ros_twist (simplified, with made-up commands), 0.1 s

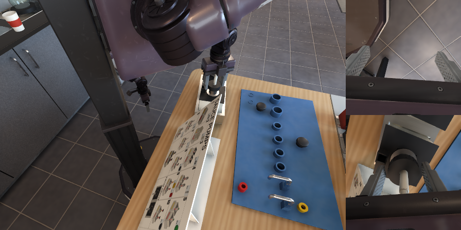R 300 -61 962, 0 0 -100, 99 -15 0, 60. L 60 330 544, 0 0 -100, 0 100 0, 110. Base. Camera -48 -532 1478, 20 59 -78, 93 -36 -3

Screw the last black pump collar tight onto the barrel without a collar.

right_twist: {linear: {x: 0.000, y: 0.000, z: 0.000}, angular: {x: 0.00, y: 0.00, z: 2.21}}
right_gripper: {position: 0.060}
left_twist: {linear: {x: 0.000, y: 0.000, z: 0.000}, angular: {x: 0.00, y: 0.00, z: 0.00}}
left_gripper: {position: 0.110}
cmd_vel: {linear: {x: 0.000, y: 0.000}, angular: {z: 0.00}}
